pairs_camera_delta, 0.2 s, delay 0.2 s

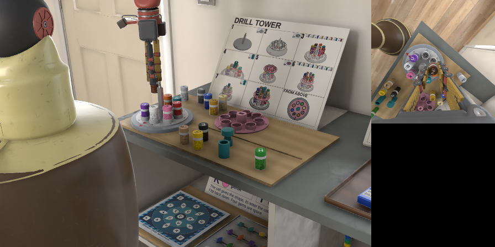R -99 -144 1390, 5 92 39, 5 -39 92, 25. Base. Camera 550, -5 -92 -40

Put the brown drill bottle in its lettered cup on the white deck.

position x=+2 y=+35 z=+14 grip=-10
